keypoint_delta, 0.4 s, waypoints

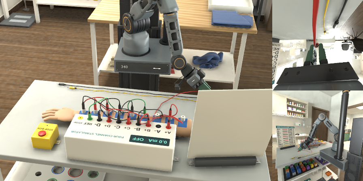R 332 945 1463, 71 67 -23, 18 14 97, 11. Base. Camera 1035, 0 54 84, 100 0 0

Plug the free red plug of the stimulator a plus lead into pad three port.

R467413475460540521442543500 B500500500
